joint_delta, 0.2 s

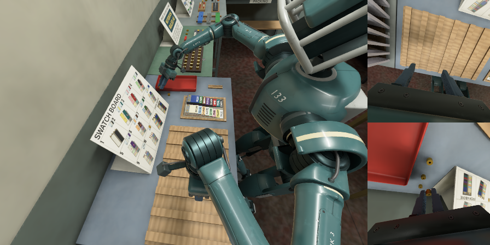R joints 96 58 -112 87 -76 39 -17, 591 -296 881, 46 35 -81, -62 78 -1, 15. L joints 94 72 -69 126 -73 109 57, 329 290 1031, -1 0 -100, -1 -100 0, 66. Torso joints 345. Base. Camera 331 442 1515, 12 -60 -79, -99 -12 -5

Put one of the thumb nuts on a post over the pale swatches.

R466516547522624573236485 L501499501499501501500500 T499 B500500500
